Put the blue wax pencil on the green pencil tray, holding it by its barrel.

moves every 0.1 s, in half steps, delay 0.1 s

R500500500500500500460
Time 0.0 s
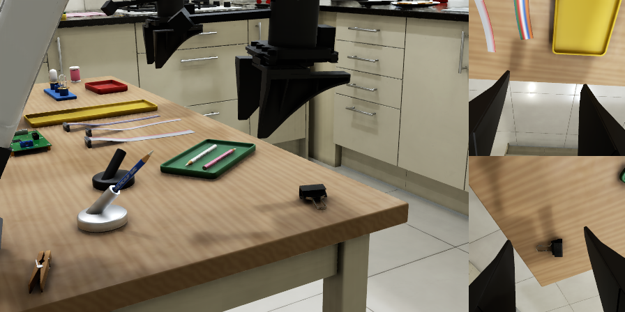C518 R505546421497600500467500595075 L457548561498600499467501595075

R490494497500504496460
R475486497500508489468
R458478491501514480500
R448474488502518471500
R437474487502520467500
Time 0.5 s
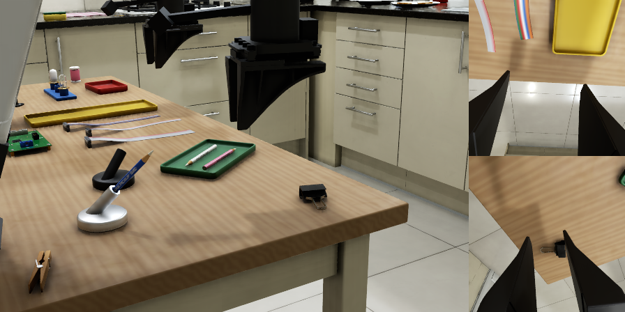C518 R499543420508600500475502597034 L457548561498600499467501595075

R426482488504520466500
R421492486503522469500
R420500482503522469500
R426506482503522469500
R428512481504524466500
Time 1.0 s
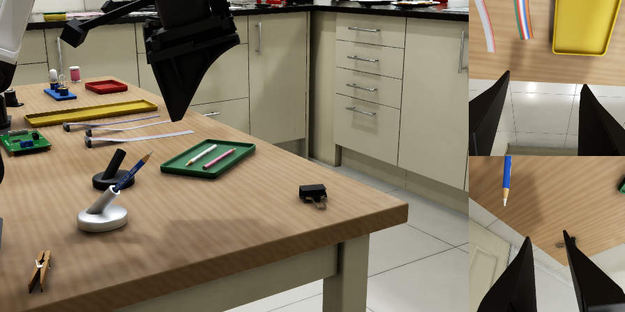C518 R480541417534594498494504600034 L457548561498600499467501595075

R432516482502524467500
R437522482502522467500
R447528485502522467500
R456532487502522467500
R470532488501520470500
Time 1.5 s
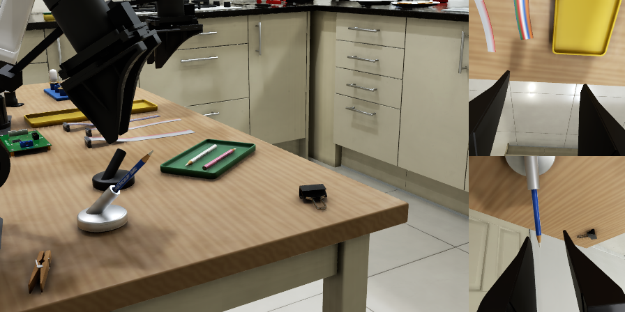C518 R465546413557581490515501599034 L457548561498600499467501595075

R480528488500516474500
R487522490500512478500
R490516491500510483500
R495512493500506489500
R500506494500502494500
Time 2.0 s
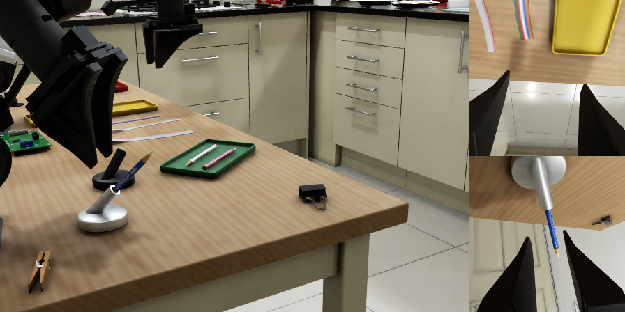C518 R461551412568571484526496596034 L457548561498600499467501595075

hold
hold
R502504499
R516512498498498494500
R531518496497494488500
R533526496
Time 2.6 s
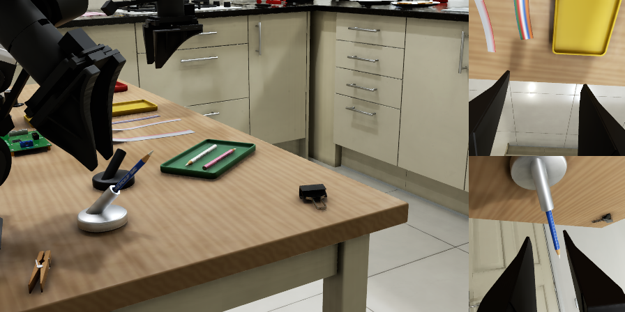C518 R463552411570569485525496597034 L457548561498600499467501595075

R529528497
R522526500
R514524499500498500500
R506516500
hold
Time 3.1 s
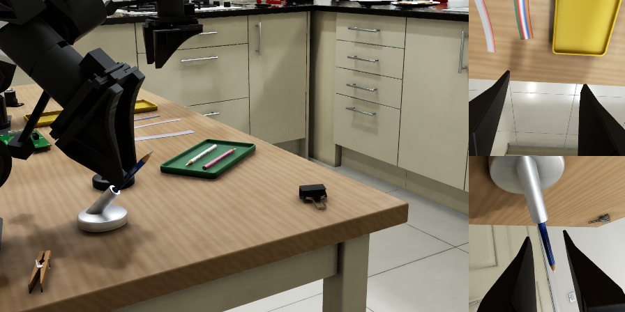C518 R469557411573566485523496597034 L457548561498600499467501595075

hold
hold
R500504500501500502466
hold
hold
hold
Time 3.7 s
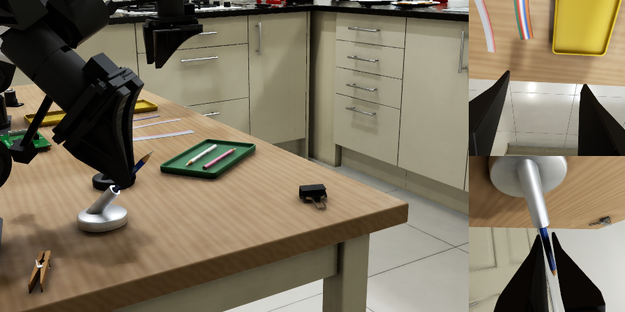C518 R469557411573567485523497597005 L457548561498600499467501595075

hold
hold
R501502502
R503498503502500499500
R508492503
R512488504
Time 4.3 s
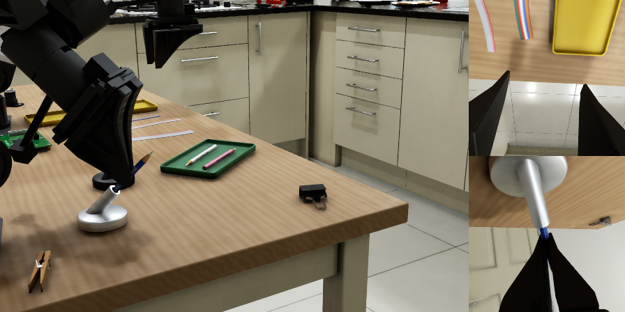C518 R469557411573567485523497597005 L457548561498600499467501595075

R520478501
R526468500
R529464497
R531462496
R533464496
